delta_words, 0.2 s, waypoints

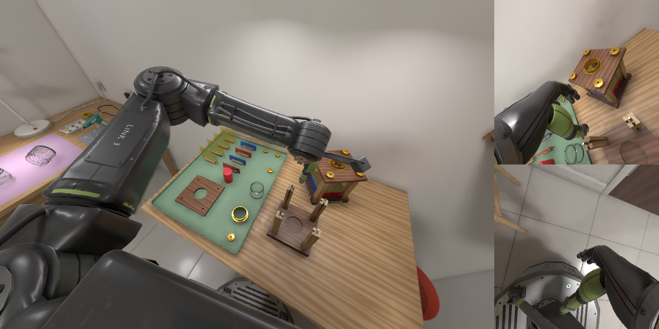R 267 979 -258, -37 77 52, 52 64 -57, 96, tips 15 -12 123, 21 106 124, 4 106 125, -13 107 122, -28 104 102. L 182 398 327, 0 100 1, -50 1 -87, 56, tips 15 -14 125, 24 -85 126, 6 -84 125, -10 -40 66, -21 -39 60. Base. Head 19 48. Camera 1423, 0 74 67, 100 0 0

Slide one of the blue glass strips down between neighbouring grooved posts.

R right 0 tipaway 0i500500500r500500500 L left 60 down 20 away 80 cw 1 close 31t500486500i500519500m500519500r500500499l499500500 B500500501 E497499
